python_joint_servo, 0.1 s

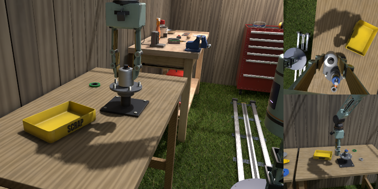R joints -28 41 100 -1 40 119, 728 371 197, 0 -1 -100, 100 -1 0, 57. Torso joints 229. Base. Camera 423 1234 460, 25 -90 -36, -96 -28 3
arm.servo_j([-0.492, 0.713, 1.737, -0.012, 0.701, 2.085])
arm.gripper.move(0.057)
torso.move(0.229)
base.move(0.000, 0.000, 0.000)

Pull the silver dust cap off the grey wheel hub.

arm.servo_j([-0.525, 0.760, 1.749, 0.005, 0.632, 2.103])
arm.gripper.move(0.048)
